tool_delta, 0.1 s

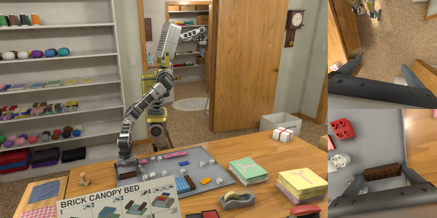R -242 770 1016, 0 100 0, -95 0 -31, 103. L 326 228 1939, 0 100 0, -1 0 100, 110. Base. Camera 795, -2 35 94, 100 4 0

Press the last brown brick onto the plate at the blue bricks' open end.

R500500500500500500483 B500500500
